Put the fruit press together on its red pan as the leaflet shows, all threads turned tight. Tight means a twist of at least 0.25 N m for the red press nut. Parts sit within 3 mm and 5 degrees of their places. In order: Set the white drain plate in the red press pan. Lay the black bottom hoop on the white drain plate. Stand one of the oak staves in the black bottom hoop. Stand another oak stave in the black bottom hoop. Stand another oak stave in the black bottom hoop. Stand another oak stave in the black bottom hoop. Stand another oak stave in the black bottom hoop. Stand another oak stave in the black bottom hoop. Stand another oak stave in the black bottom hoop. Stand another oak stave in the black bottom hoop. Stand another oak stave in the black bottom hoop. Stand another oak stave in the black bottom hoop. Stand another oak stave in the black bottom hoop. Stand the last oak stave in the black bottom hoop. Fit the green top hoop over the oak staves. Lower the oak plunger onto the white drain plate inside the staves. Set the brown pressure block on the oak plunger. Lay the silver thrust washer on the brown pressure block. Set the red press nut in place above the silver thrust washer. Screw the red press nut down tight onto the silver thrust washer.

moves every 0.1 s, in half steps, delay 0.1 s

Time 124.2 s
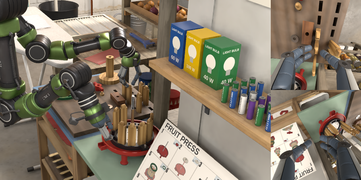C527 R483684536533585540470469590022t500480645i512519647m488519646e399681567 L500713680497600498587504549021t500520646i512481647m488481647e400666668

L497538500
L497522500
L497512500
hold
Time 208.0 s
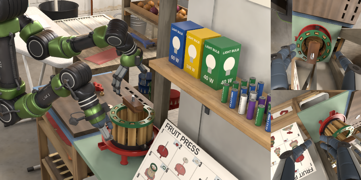C527 R483685536533585540470469590022t500480645i512519647m488519646e399681567 L498678609498600500581501559103t500561646i512442646m488440647e411653637

L454562615500490500500t500488500i500513499m500511500
L454562615500490500500t500488497i500512494m500512498
L455562614501490498500t500488493i500513489m500511495
L454562612501490498500t500487487i500512486m500512489
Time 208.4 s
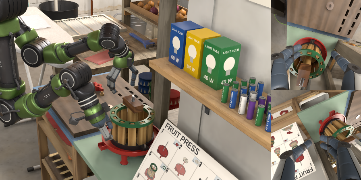C527 R483685536533585540470469590022t500480645i512519647m488519646e399681567 L491689629498600500578501563072t500546644i512459643m488454646e401664648

L454564612501490498500t500489487i500504493m500512486
L453564614500490500500t500495493i500503494m500505493
L454564615500492500500t500497495m500504494
L454566612500492500500t500496499i500504498m500502500
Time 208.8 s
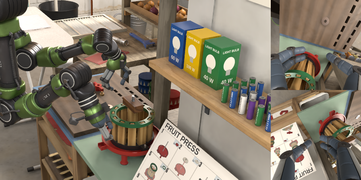C527 R483684536533585540470469590022t500480645i512519647m488519646e399681567 L484700648499600500574501568050t500534631i512468632m488467633e390672657

L459576603501492498500t500499499i500501500m500502498
L463586589501490498500
L474594559501490498500i500499500m500500498
L485592531501492498500
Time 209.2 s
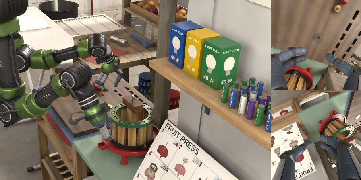C527 R483684536533585540470469590022t500480645i512519647m488519646e399681567 L477713665499600500570501571046t500532630i512469631m488469631e380676663

L494574511501494498500
L497550503
L499526502
L497514500
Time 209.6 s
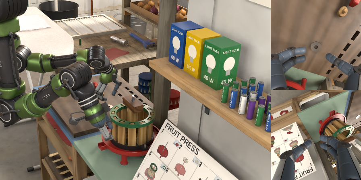C527 R483685536533585540470469590022t500480645i512519647m488519646e399681567 L476726668500600500568500574047t500533630i512469631m488469630e379676663

hold
hold
hold
hold
hold
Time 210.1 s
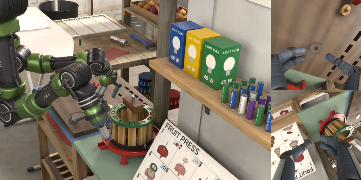C527 R483684536533585540470469590022t500480645i512519647m488519646e399681567 L476727668500600500568500574047t500533630i512469631m488469630e378677663

hold
L500500500
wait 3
L497516500
L500532500
L497544500
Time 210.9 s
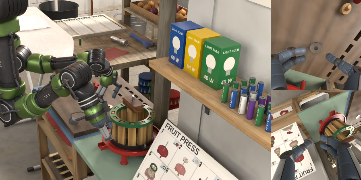C527 R483684536533585540470469590022t500480645i512519647m488519646e399681567 L476729668500600500568500574047t500533630i512469631m488469630e379676663

L500540500
L497532500
L499524502
L497514500
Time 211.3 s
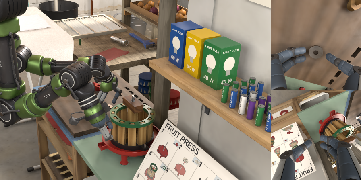C527 R483685536533585540470469590022t500480645i512519647m488519646e399681567 L477736668500600500568500574047t500533630i512469631m488469630e379676663

L497508500
hold
L497502500
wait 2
Lt500495500i500505500m500505500
L496500502
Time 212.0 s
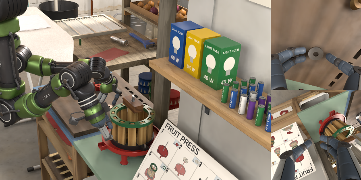C527 R483685536533585540470469590022t500480645i512519647m488519646e399681567 L477737668500600501568499574047t500533630i512469631m488469630e379676663

Lt500495500i500505500m500505500
Lt500495500i500505500m500505500
Lt500495500i500505500m500505500
Lt500495500i500505500m500505500
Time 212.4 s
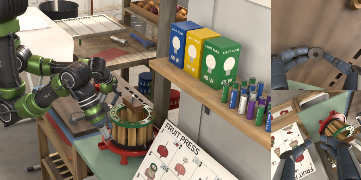C527 R483685536533585540470469590022t500480645i512519647m488519646e399681567 L477737668500600501568499574035t500527630i512475631m488475630e379677663

Lt500495500i500505500m500505500
Lt500495500i500505500m500505500
Lt500499499i500501499m500501499
Lt500497498i500502498m500502498
L497496500
